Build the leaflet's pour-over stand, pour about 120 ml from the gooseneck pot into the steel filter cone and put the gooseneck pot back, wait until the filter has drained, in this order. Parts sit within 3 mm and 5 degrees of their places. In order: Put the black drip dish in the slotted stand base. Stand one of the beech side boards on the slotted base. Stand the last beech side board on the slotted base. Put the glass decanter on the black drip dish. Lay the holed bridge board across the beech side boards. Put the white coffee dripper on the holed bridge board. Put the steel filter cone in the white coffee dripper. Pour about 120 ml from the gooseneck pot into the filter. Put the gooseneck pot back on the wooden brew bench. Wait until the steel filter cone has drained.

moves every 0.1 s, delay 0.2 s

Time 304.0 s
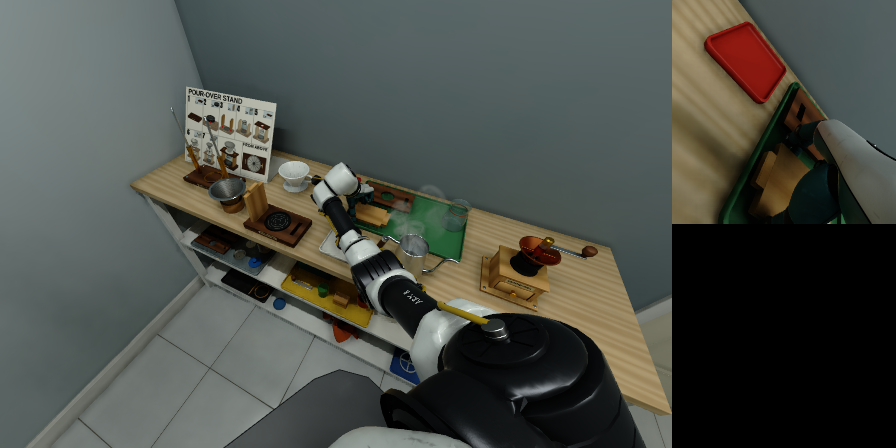C547 R524650412521597491542500591079t514499624i523592625m506592625r490540561l479540555e525609316 E465544

Rr500501498l500501498
R500495498
R500488498
R499477498501500501500r500501498l500501499
R497465498501500503500
R493459495503500506500
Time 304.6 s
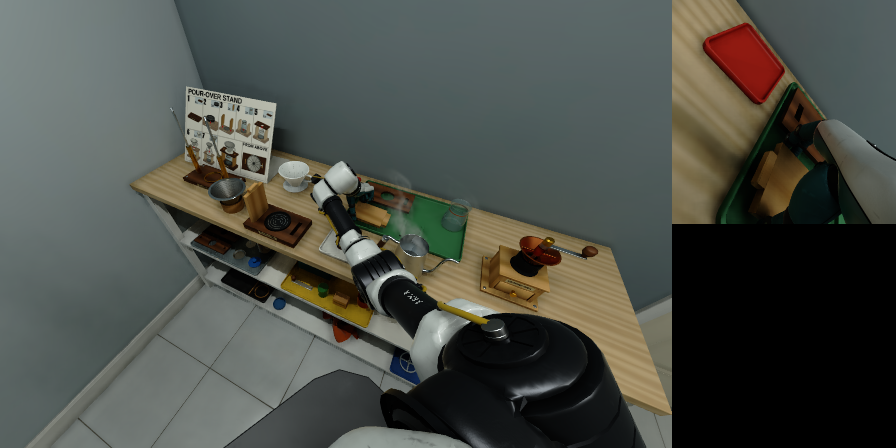C547 R524648411521597491542500591078t515499624i523592625m506592625r490541557l479541552e525609316 E465544

R488457492506499511500
R484461489508499515500
R481463489509499517500t500523501r499501500
R480467489509499518500
R479469488509499518500
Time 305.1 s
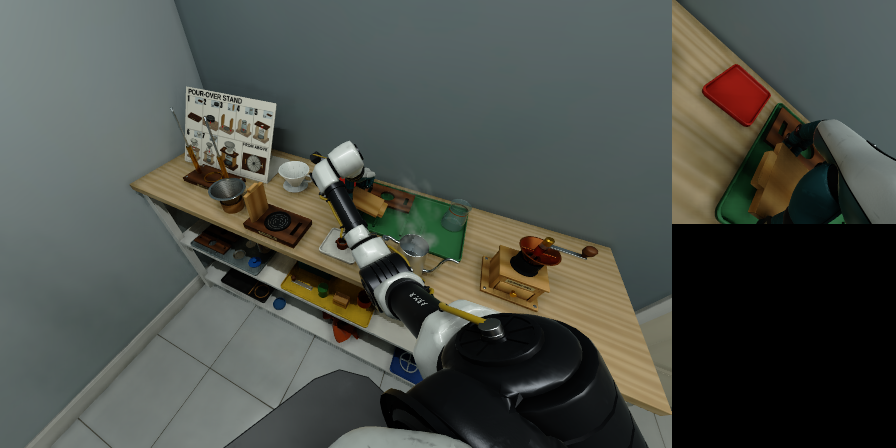C547 R519631409507600498541499591078t515499624i523592625m506592625r490542556l478542551e530610315 E465544

R478472487509499518500
R476477486509499518500
R474482486509499519500
R471487485509499519500
R469492484509499518500
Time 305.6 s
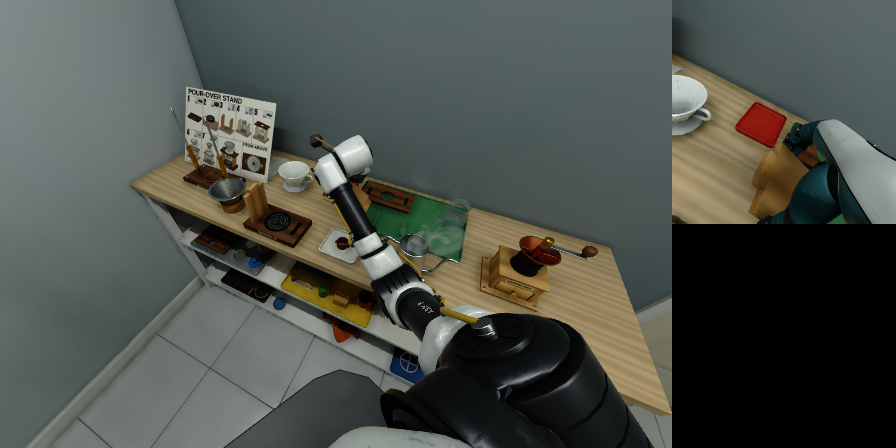C547 R506617404473595515540497592079t514499625i523592625m506592625r490543556l478542551e536614311 E465544

R467497483509499518500
R467500483510499519500
R466503483510499519500
R466505483510499519500
R466506483509499518500
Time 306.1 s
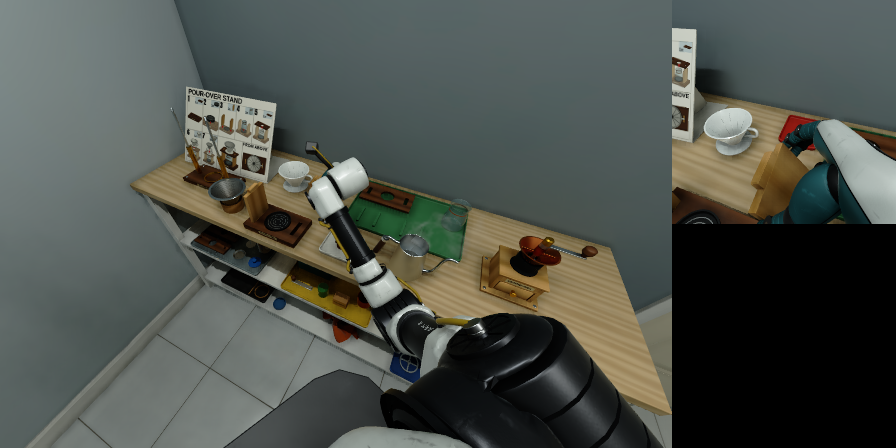C547 R491614398447581527540495591079t514499625i523592625m506592625r490543556l478542551e536622301 E465544

R466508483509499518500
R466509484509499518500
R471510486509499517500
R478507489507499513500
R487504492504500508500
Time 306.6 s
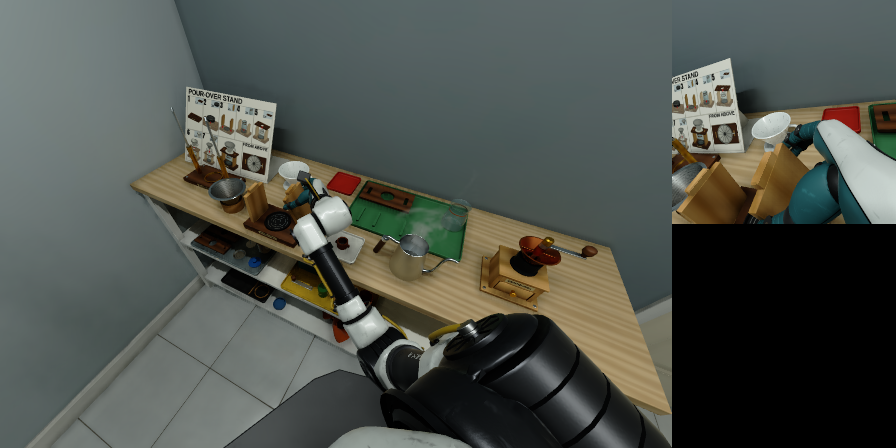C547 R473618390425555537541493591079t514499625i523592625m506592625r490543556l478542551e529630284 E465544

R494500496
hold
hold
hold
R500499499
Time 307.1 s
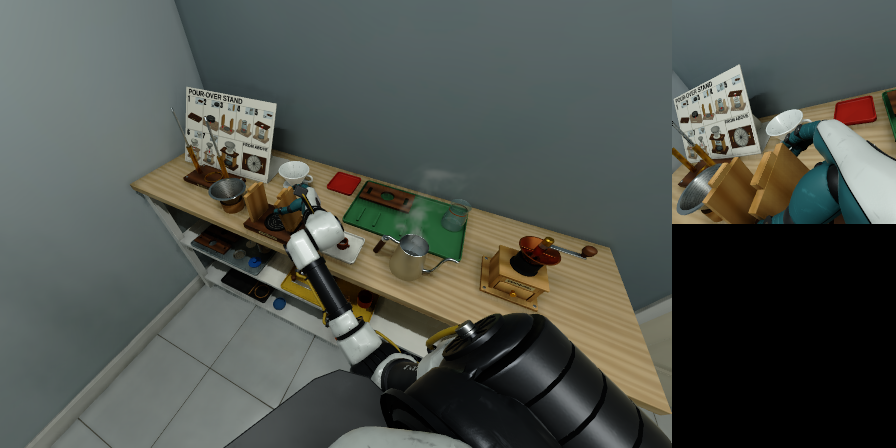C547 R467620388419543540541493591079t514499625i523592625m506592625r490543556l478542551e526632277 E465544

R500501499500500499500
R500502499
R500502499
R499503499500500499500
R498503498
R497502498t502522500
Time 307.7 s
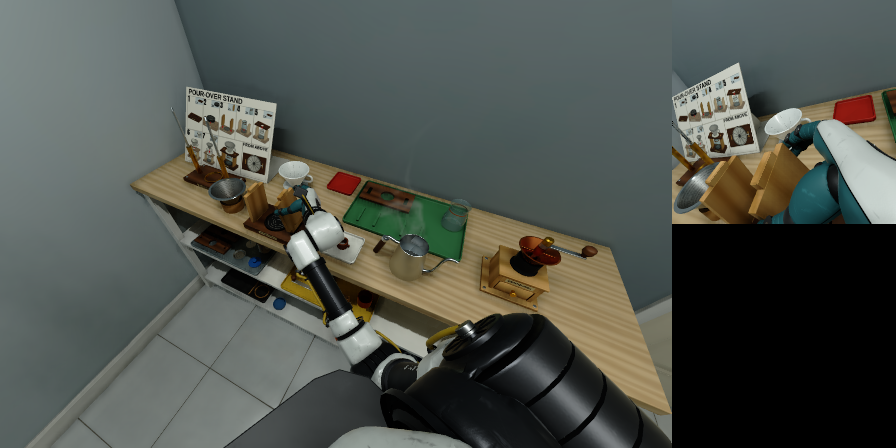C547 R467621388419544540541493591079t514499625i523592625m506592625r490543556l478542551e526632277 E465544

R497501497500500501500
R501502496501500504500
R506502495502500508500
R512505496501501511500
R514508498500501513500
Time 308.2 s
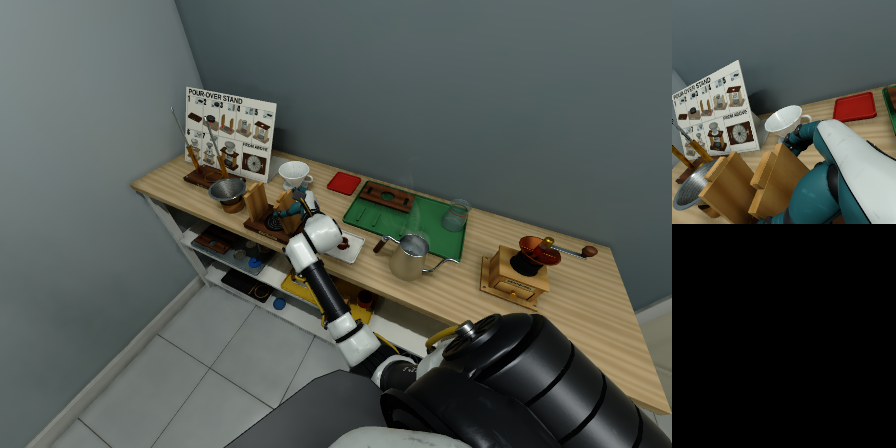C547 R466623387419542540541493591078t514499624i524592625m506592625r490543556l478542551e526632276 E465544

R513508499500500511500
R510507499500500509500
R505504499500500506500
hold
hold
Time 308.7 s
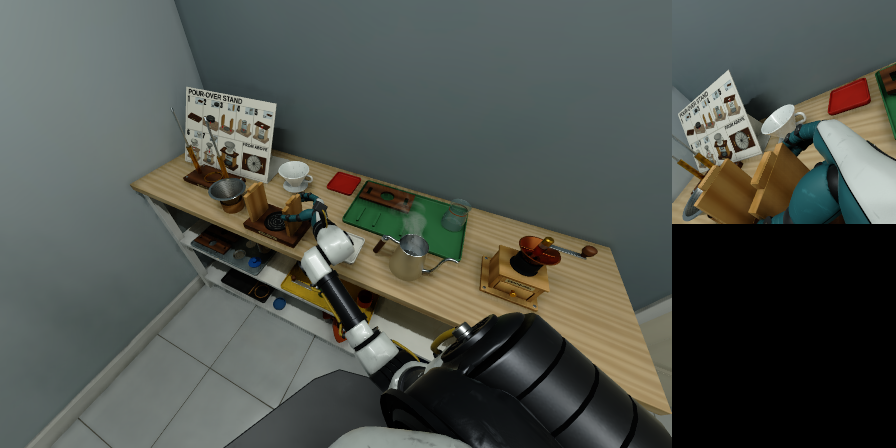C547 R472626387413528541542499591079t514499624i523592625m506593625r490543556l478542551e535633274 E465544

hold
Rt501511501i500494501m500494500
Rt499500500i500499500m500499500
Rt500498500i500502500m500502500
Rt500496500i500504500m500504500
Rt501493500i500508501m500510500r500499502l500499501
Rt501495500i500505501m500508500r500498504l500499504
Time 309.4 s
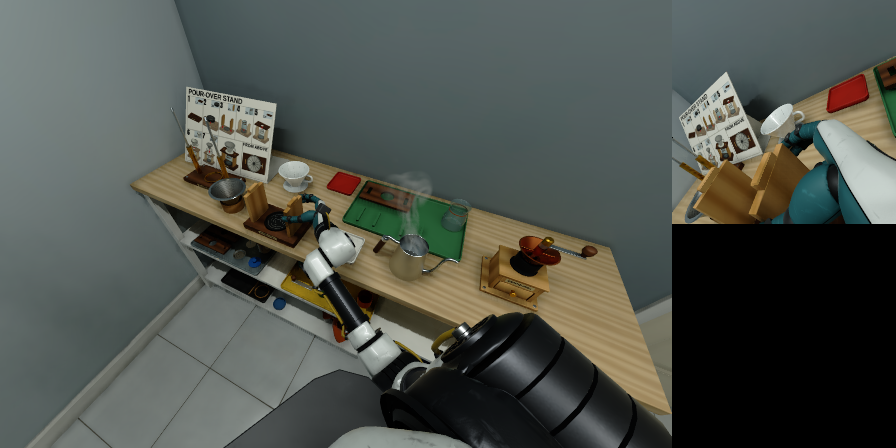C547 R472627387412524541543501591083t513496624i524594625m506594625r490543556l478542551e536633274 E465544

Rt501498500i500504500r500499503l500499503
Rm500501500r500499506l501499505
hold
Rr500499505l501499504
Rr500500502l500500502
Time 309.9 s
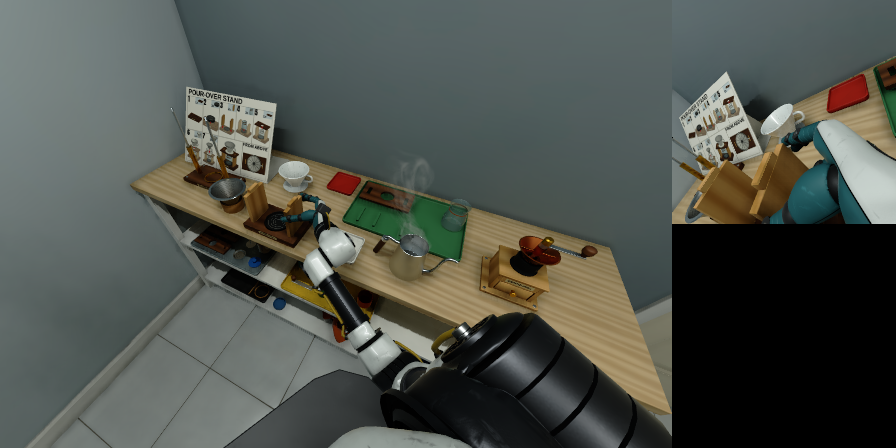C547 R472627387412524541543501591096t515491624i524602626m506603625r490541561l478540555e536633274 E465544

Rr500500502
Rl500500501
R501498498
R504494497
R509489495
R515484493500501499500
R520482492499502498500t500505500i500497500m500495500
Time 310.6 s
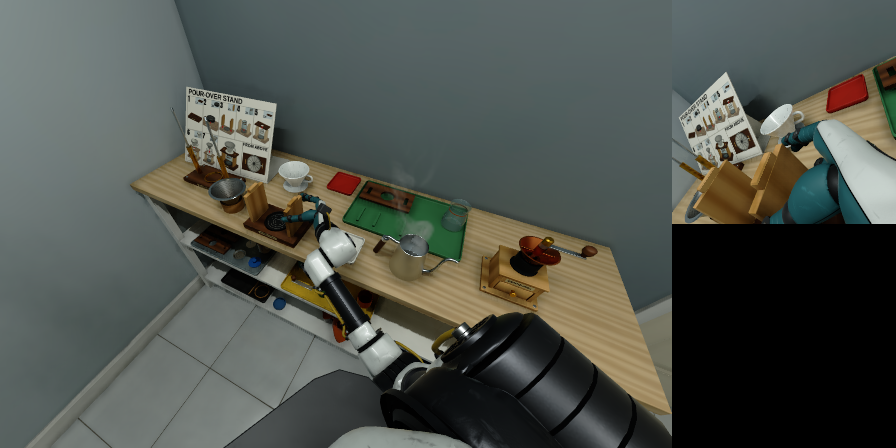C547 R473627387412525541543501591096t515491624i524602626m506603625r490540566l478539560e537633273 E465544

R529485494497504495500
R537488498495507492500i500497500m500496500
R544494501493511490500t500503501i500499500
R547495503492513488500t500500501m500499500
R549496504491513487500t500499500
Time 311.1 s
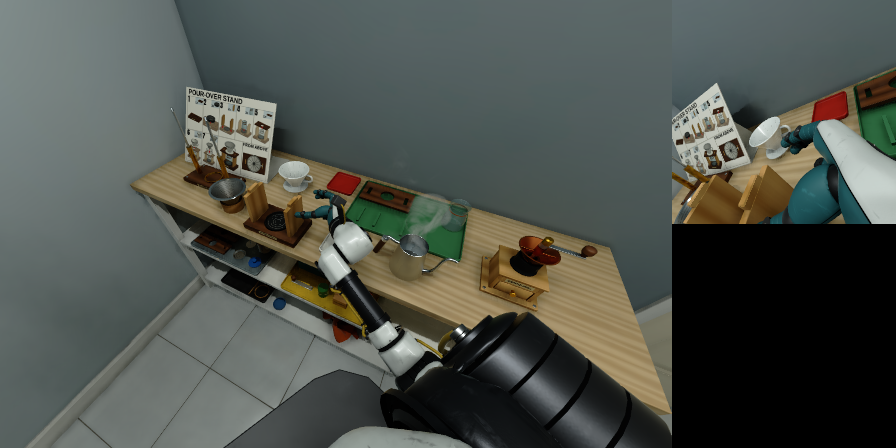C547 R483621385415530544546502589087t515496624i524599626m506598625r490540566l478539560e549632274 E465544

R549495505491513486500
R550496505491513486500
R549497506491514487500
R550497506490514487500t500501500
R549497506490514487500
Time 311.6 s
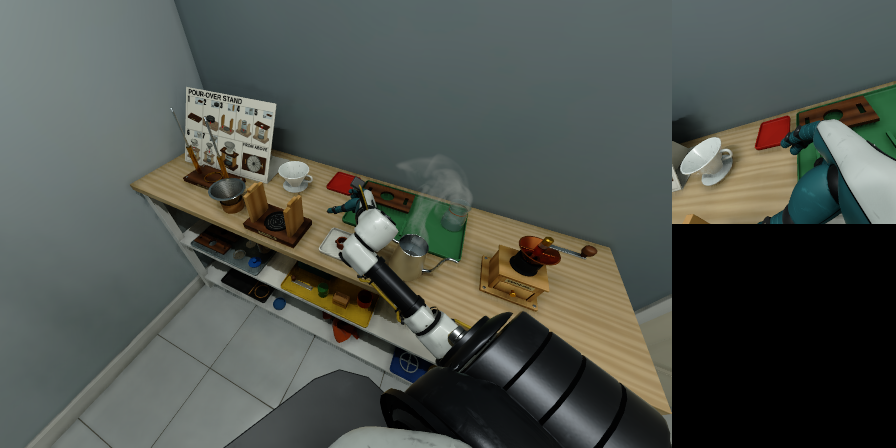C547 R508620387434553554564502577087t515496625i524598626m506597625r490540566l478539560e568624282 E465544

R550496506490513486500
R549497506490513487500
R550497506489513488500
R550497506488514490500
R550497507486514491500
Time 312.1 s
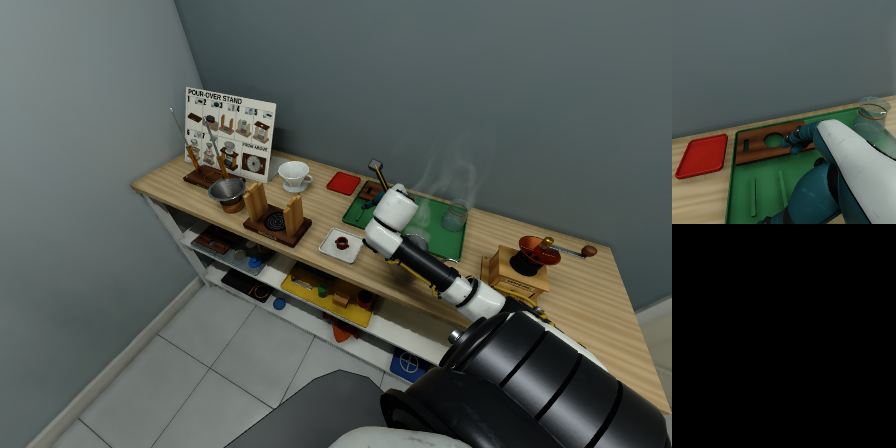C547 R537620391464575555581496559086t515497625i524598626m506597625r490540566l478539560e586608293 E465544

R550497507485513492500
R550497507485513492500
R550495507485513492500
R550496507485514493500
R551496508486513493500
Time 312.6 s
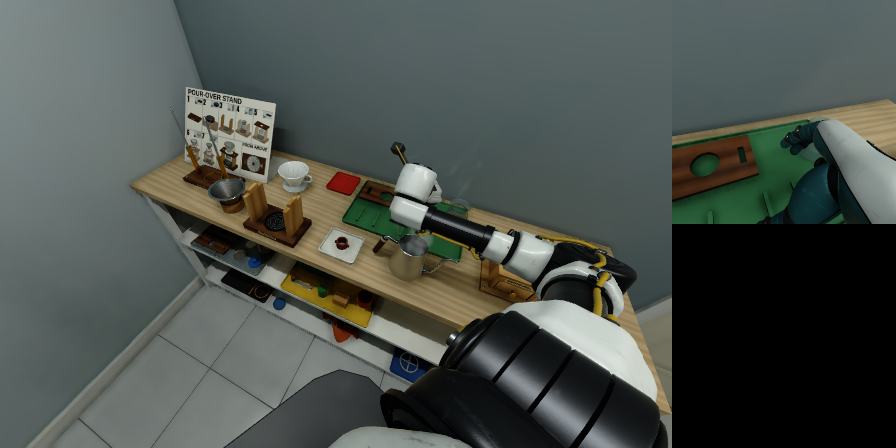C547 R563620394487590541591494540086t515497625i524598626m506597625r490540566l478539560e599581303 E465544

R550499507486513493500
R550498507486513493500
R548499506486513493500
R544499506487512493500
R533500504490509494500
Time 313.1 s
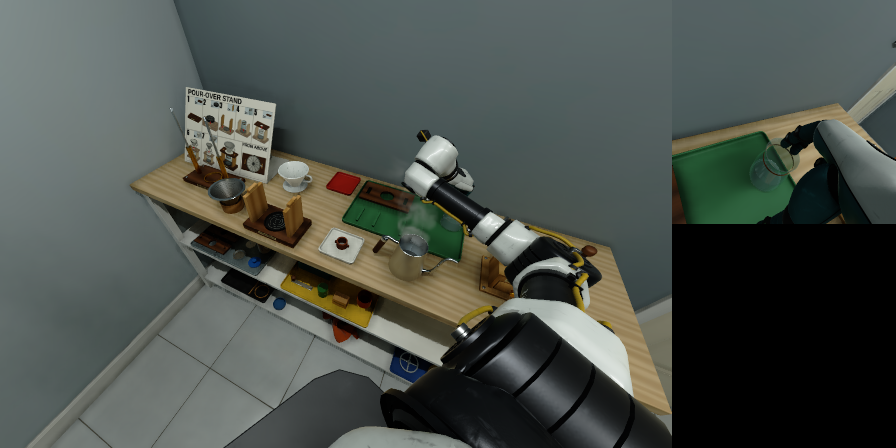C547 R589619398505598518598491520086t515497625i524598626m506597625r490540566l478539560e590588308 E465544

R521500502493505496500
R510499500497502497500
hold
hold
hold
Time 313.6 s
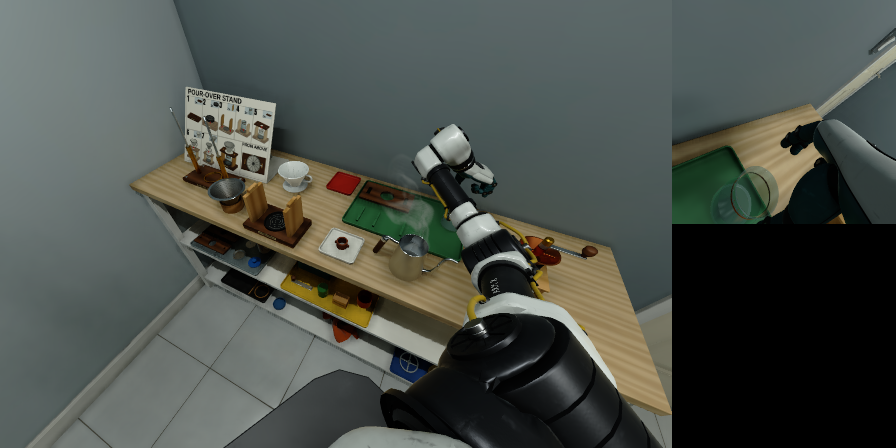C547 R604620400513599501599487509086t515497625i524598626m506597625r490540566l478539560e577592317 E465544

R499503499
R498509500
R498517500500501500500
R499521500
R499522499
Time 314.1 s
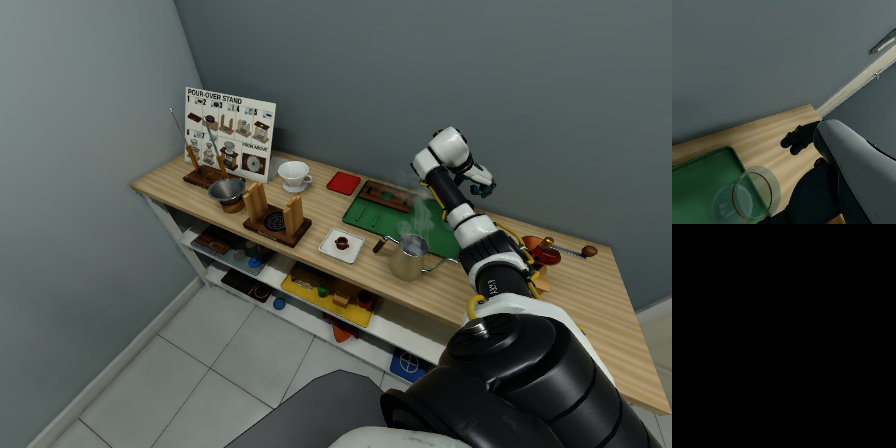C547 R604622400514599501599486509086t515497625i524598626m506597625r490540566l478539560e576593317 E465544

R500520498
R500515498
R500510498
R499504498
hold
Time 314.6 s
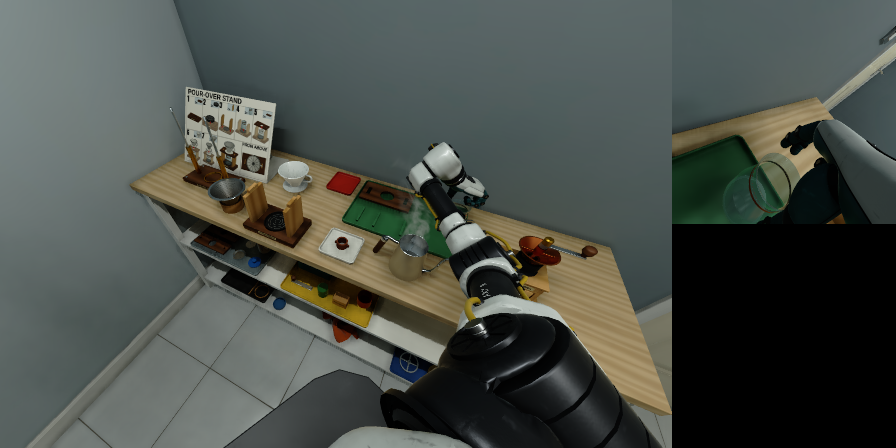C547 R604632400514599501599486508086t515497625i524598626m506597625r490540566l478539560e572597316 E465544

hold
Rt500505500i500496500m500494500
Rt500511500i500490500m500488500
Rt500511500i500490500m500488500
Rt500510500i500491500m500488500
Rt500510500i500491500m500489500
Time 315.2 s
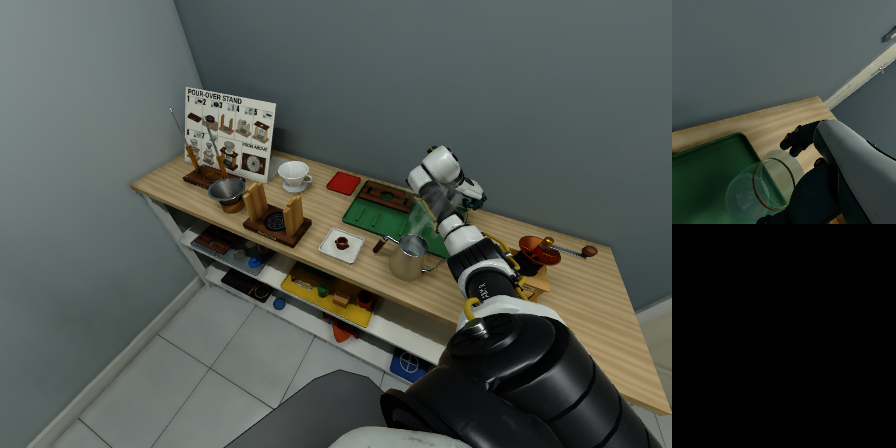C547 R604634400514599501599486508080t515500625i524595626m506594625r490540566l478539560e572598316 E465544

Rt500510500i500491500m500495500
Rt500499500i500503500m500499500
Rt500504500i500503500m500497499r500500499l501500499
Rt500508499i500500499m500495498r500500497l501500497
Rt501511499i500496499m500494498
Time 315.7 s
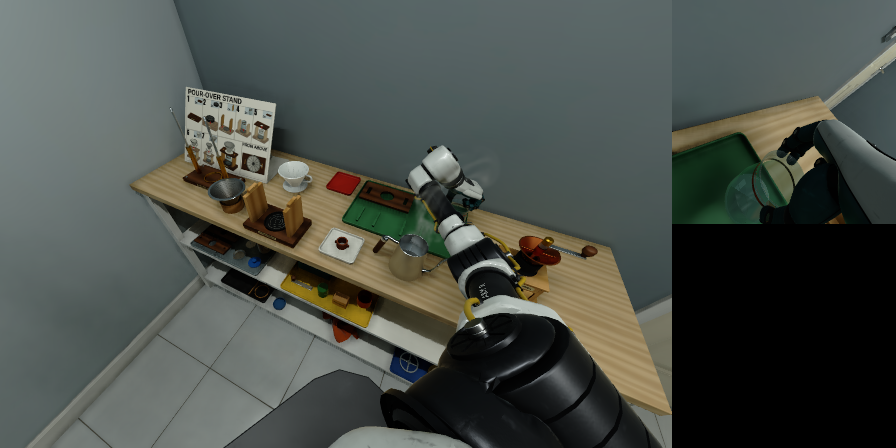C547 R604634400514599501599486508056t515510625i524582626m506581626r490540566l478539560e572598316 E465544

Rm500494499r500500497l501500497
Rt500512499i500495500m500491499r500500497l501500498
Rl501500498
Rm500491499r500500497l500500498
Rl500500498
hold
